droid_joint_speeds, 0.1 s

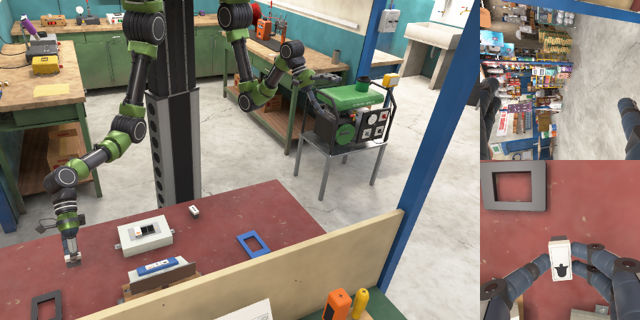R joints 63 21 73 38 -61 116, 417 -724 90, 13 -16 -98, -97 17 -16, 18, tips 0 -17 145, 12 18 146, -12 18 147. L joints 0 16 134 0 -115 0, 621 219 451, 97 0 -26, -26 0 -97, 126, tips 0 75 145, 12 -74 147, -12 -74 147. Torso joints 769. Base. Camera 1279 -858 921, -61 59 -54, 67 74 4

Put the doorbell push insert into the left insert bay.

[-0.13, -0.48, 0.57, 0.27, 0.13, -0.52, 0.98, 0.000, 0.000, 0.000, 0.000, 0.000, 0.000, 0.000, 0.000, 0.000, 0.00, 0.00, 0.00, 0.00, 0.00, 0.00, 0.00, 0.000, 0.000, 0.000, 0.000, 0.000, 0.000, 0.000, 0.000, 0.000, 0.000, 0.000, 0.000, 0.00]
